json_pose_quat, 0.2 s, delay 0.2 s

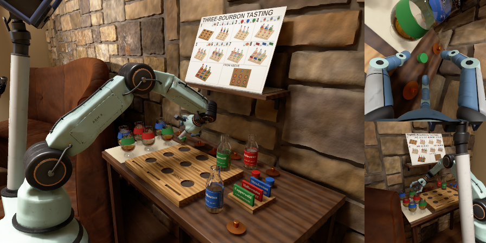R 605 147 70, 15 79 -60, 90 15 41, 71, tips 0 -43 147, 38 22 146, -37 22 146. Base. Camera -148 -772 486, 60 75 -29, 78 -63 -1
{"arm": {"position": [0.605, 0.147, 0.070], "rotation": [0.183, -0.511, -0.734, -0.408], "gripper": 0.071, "thumb": [0.000, -0.043, 0.147], "index": [0.038, 0.022, 0.146], "middle": [-0.037, 0.022, 0.146]}, "base": [0.000, 0.000, 0.000]}

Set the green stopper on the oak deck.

{"arm": {"position": [0.617, 0.156, 0.066], "rotation": [0.185, -0.511, -0.738, -0.399], "thumb": [0.000, -0.043, 0.146], "index": [0.039, 0.023, 0.147]}}
